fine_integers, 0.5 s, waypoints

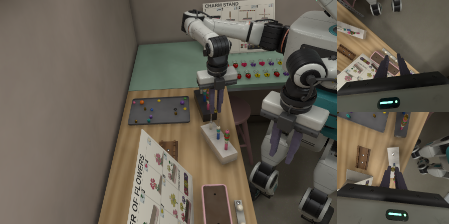R 364 -282 190, 0 -1 -100, -76 65 0, 15. L 520 20 298, 0 0 -100, 0 100 0, 30. Base. Camera 1020 138 864, -53 -54 -66, -66 75 -9
36368,-28230,18975,13077,-28530,108,1467,51998,2040,29821,21,-31414,-52,3030,0,0,0

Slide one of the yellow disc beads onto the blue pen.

36541,-26934,18818,13104,-28588,-9,0,51959,2036,29824,24,-31415,-44,3030,26,-1,-1
